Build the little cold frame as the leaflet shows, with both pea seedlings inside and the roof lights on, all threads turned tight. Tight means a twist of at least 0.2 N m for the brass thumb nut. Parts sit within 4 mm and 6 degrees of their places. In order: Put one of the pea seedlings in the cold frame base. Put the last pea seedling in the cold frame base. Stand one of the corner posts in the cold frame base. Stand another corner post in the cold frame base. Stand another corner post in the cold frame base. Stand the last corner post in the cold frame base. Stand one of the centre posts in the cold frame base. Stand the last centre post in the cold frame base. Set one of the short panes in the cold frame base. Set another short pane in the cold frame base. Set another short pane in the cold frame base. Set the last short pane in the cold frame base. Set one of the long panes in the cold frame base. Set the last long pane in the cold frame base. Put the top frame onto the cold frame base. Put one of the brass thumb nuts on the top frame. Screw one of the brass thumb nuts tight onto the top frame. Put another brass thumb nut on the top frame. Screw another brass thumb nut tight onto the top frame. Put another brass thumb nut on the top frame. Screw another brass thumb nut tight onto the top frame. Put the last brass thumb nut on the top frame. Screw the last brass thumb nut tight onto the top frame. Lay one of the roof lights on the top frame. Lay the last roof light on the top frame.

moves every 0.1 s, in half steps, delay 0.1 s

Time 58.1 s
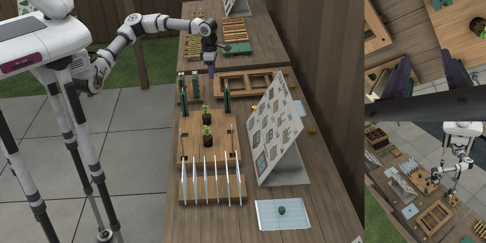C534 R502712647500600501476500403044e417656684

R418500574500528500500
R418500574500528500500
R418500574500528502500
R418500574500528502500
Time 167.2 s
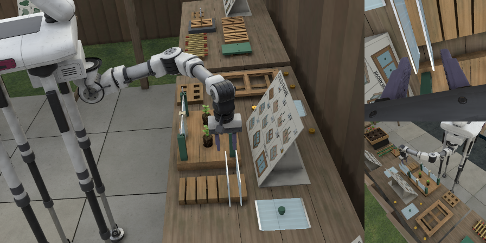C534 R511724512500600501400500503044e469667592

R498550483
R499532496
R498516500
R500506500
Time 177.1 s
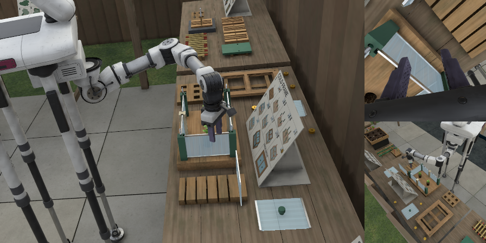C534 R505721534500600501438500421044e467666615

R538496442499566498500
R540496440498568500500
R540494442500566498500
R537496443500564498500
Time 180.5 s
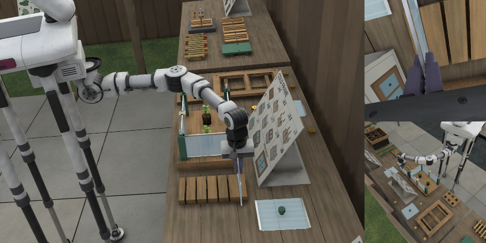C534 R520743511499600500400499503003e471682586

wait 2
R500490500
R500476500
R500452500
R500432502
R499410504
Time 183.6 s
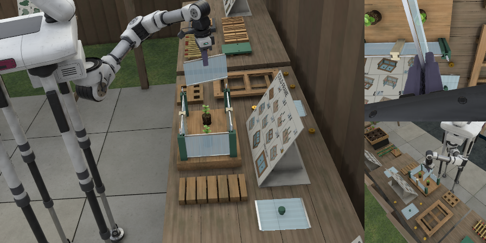C534 R499685621500600500488500599003e425655667

R488570555500520500500e469544533
R494572531500512500500
R498558514
R499536504
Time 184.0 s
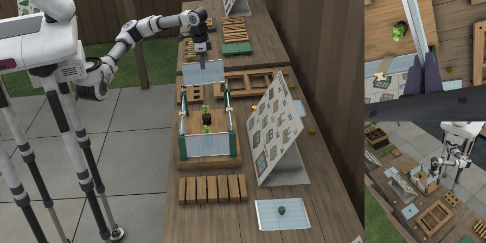C534 R496700631500600500502500600003e420664673

R500518500
R500506500
hold
hold
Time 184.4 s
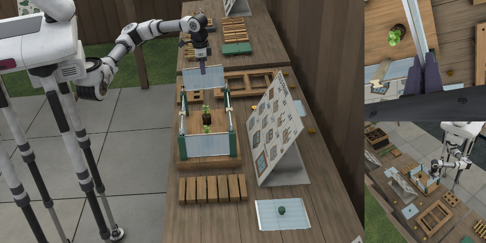C534 R496702631500600500502500600003e420665674

R500502498501500504500e505490495
R502506499500500506500e506480491
R502516499500500506500e504482493
R502522500e499492498
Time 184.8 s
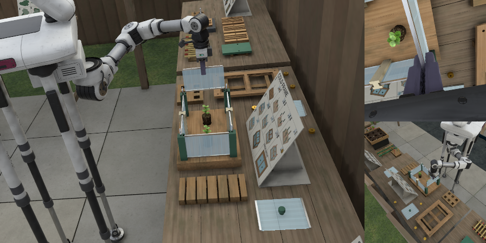C534 R497703631497600500502500600003e420662672

R500526500e498502501
R500532500
R500540500
R500552502
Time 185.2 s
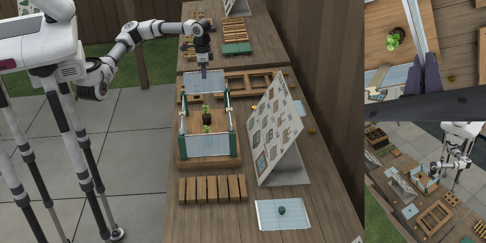C534 R497709631496600500502500600003e420664673

R500564502
R500574500
R500572500
R500566500
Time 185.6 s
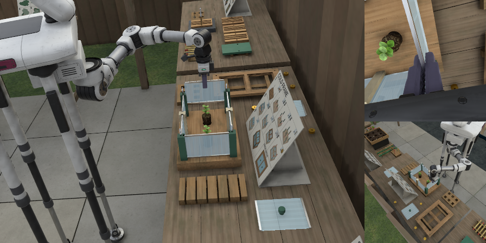C534 R497724631496600500502500600003e420671675

R500552500
R500538500
R500522500
R500512500
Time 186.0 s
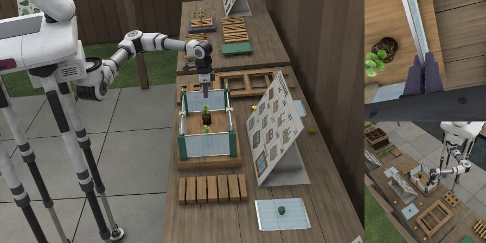C534 R496734631496600500502500600003e420675675

hold
hold
hold
R502506500500500502540
R502506500500500502540
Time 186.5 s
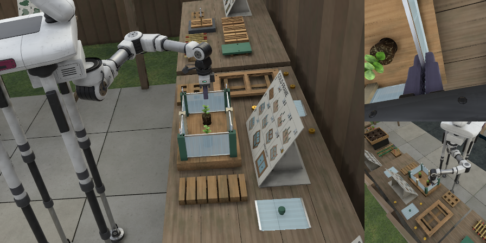C534 R497734631497600500502500600003e420676676

R502506500500500502540
R500506500500500502540
R500502500500500502540
R500498500500500502534
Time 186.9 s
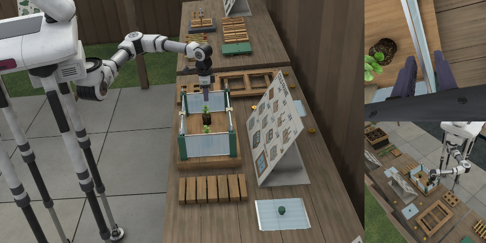C534 R497735631497600500502500600040e420676676

hold
hold
hold
hold
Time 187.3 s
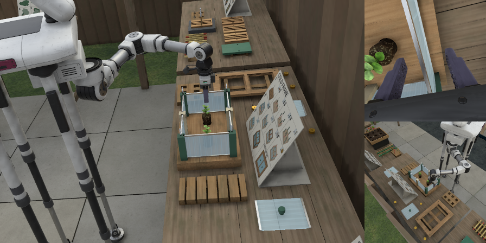C534 R497735631496600500502501600060e420676675

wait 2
R500492500
R500484500
R500468500
R498454500
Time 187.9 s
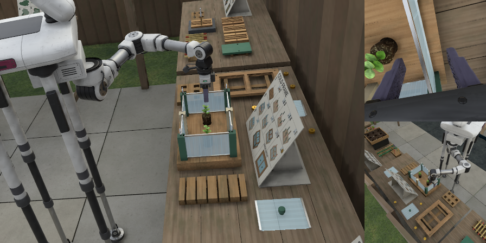C534 R497733631496600500502501600060e420674675

R498442500
R500438500
R500446500
R500460498
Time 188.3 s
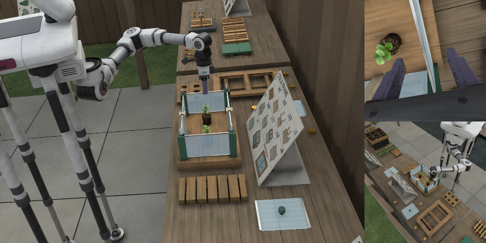C534 R497720631496600499502501600060e420668674

R500478500
R500490500
R500496500
hold
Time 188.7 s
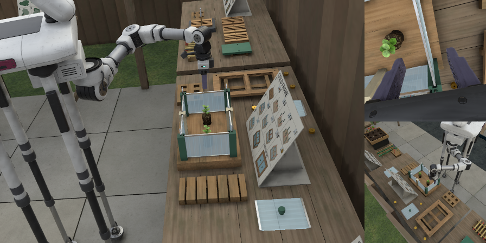C534 R497716631496600499502501600060e420667674

hold
hold
B501501500
B502503499
B505507497
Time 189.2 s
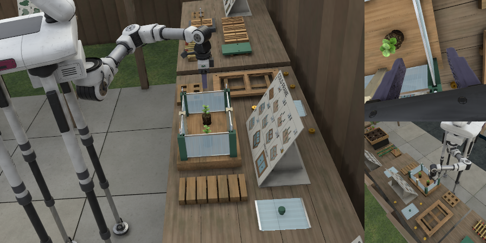C534 R497716631496600499502501600060e420667674

B508512495
B511517494
B513520493
B516523492
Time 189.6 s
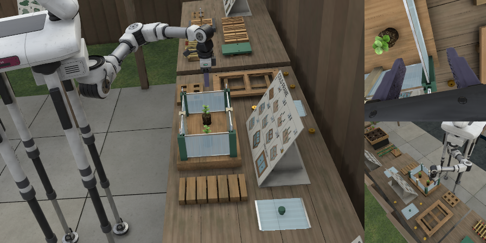C534 R500716636496600500504501600060e425667680

B518527490
B521530489
B522533488
B524535487
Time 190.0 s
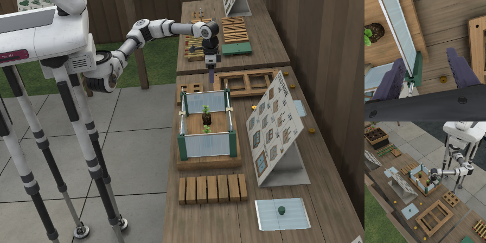C534 R508716644496600500507501600060e433667691

B526538486
B528540485
B528542484
B529543484
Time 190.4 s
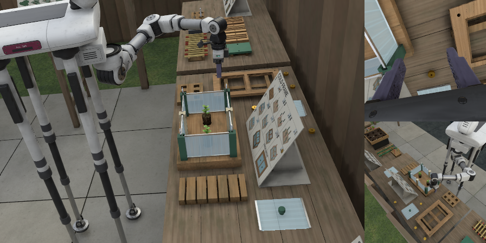C534 R518716655496600500512501599060e445667705

B530543484
B531544484
B531544483
B530544483
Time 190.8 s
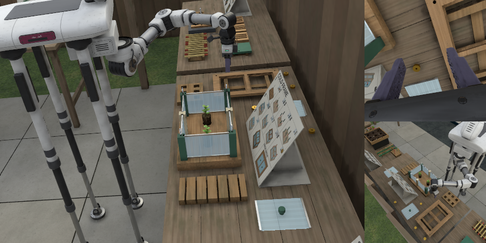C534 R530716667496600500516501599060e460667720

B530544484
B529543484
B529542484
B527540485
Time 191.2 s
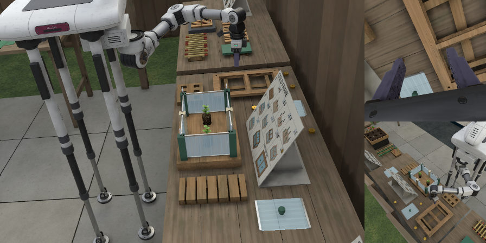C534 R542716677496600500521501598060e475667734

B526538486
B524535487
B522533488
B520530489
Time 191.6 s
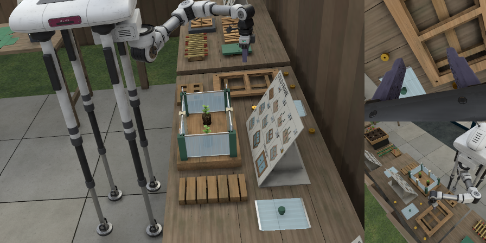C534 R552716686496600500525501597060e487667745

B518527490
R500500500 B516523491
B514519493
B511516494
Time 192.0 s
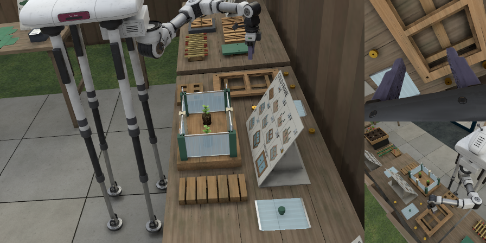C534 R559716691496600500528501596060e496667752

B508512496
B505508497
hold
hold
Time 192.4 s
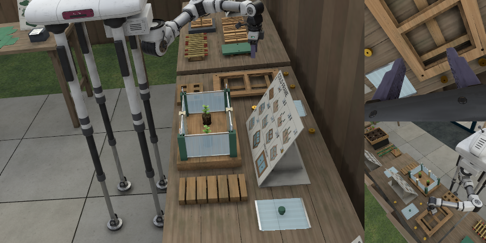C534 R562716693496600500529501596060e499667755

hold
hold
hold
E495500
E476500
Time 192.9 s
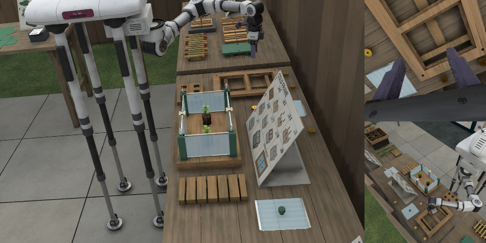C534 R562716693496600500529501596060e499667755

E446500
E420500
E411500
E425500
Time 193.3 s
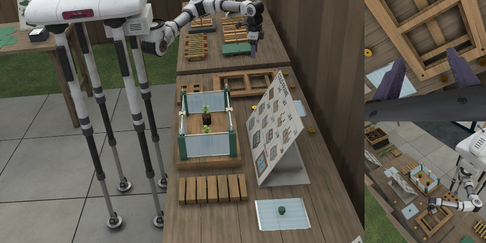C534 R562716693496600500529501596060e499667755

hold
hold
hold
hold
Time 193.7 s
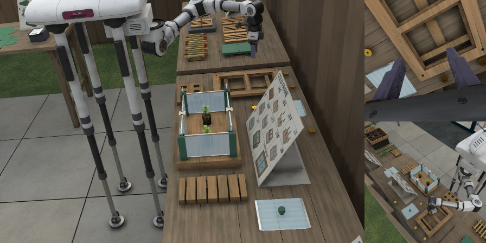C534 R562716693496600500529501596060e499667755

hold
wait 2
R500492500
R500480500
R500464500500496500500
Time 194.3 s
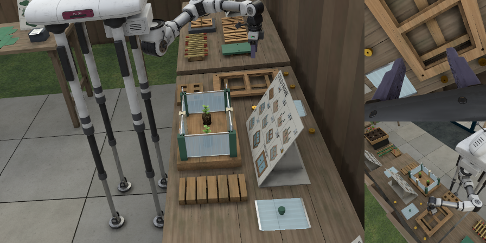C534 R562715693496600500529501596060e499666755

R498454501500490500500
R496464502500476500500
R494482505500460500500
R492504506499448498500
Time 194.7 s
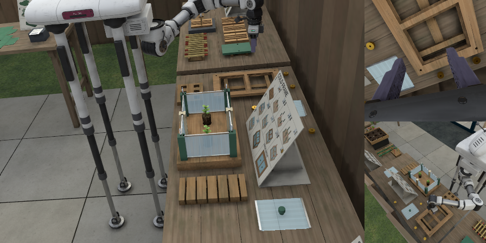C534 R561707694496600500516500599060e498661754

R489522505499440498500
R489530505499436498500
R490532507500436500500
R491532509500434500500
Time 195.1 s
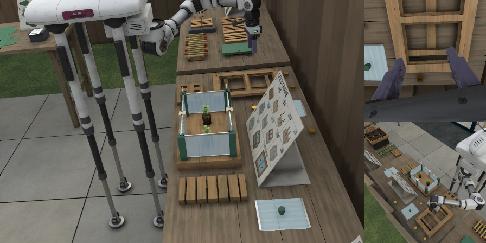C534 R559712695498600499466500594060e494661757

R488532508500434500500
R488532508499434498500
R490532507499434498500
R490532507500434500500
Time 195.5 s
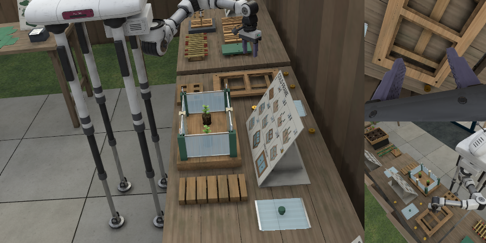C534 R557718697499600499430500571060e491661759

R490532507500434500500
R488532508502436499500
R488534508502438499500
R492544506500446500500e495496503
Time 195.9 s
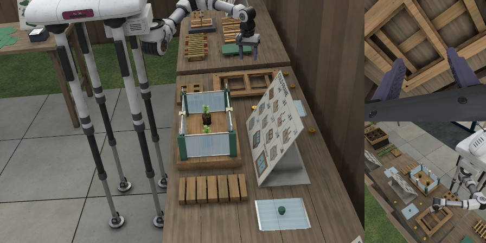C534 R555725698500600500405500530060e489659760

R494552505500456500500
R495552504500472500500
R498546501500488500500
R500530500
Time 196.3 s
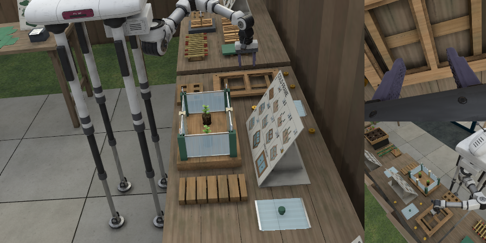C534 R553736699500600500400500503060e490662761

R500516500
hold
hold
hold
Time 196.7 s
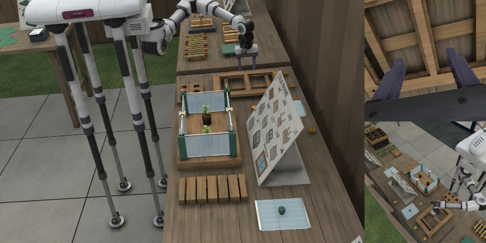C534 R553739699500600500400500503060e490663761

R500506500
R499516498
R501532497499500503500
R501544497
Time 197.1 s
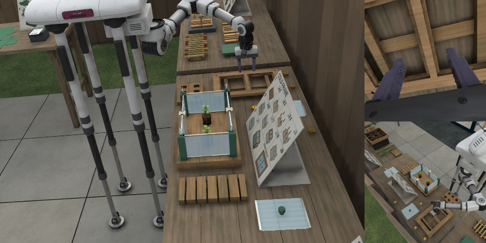C534 R553743699499600500400499503060e491664761

R500554500
R500556500
R500554500
R499548498
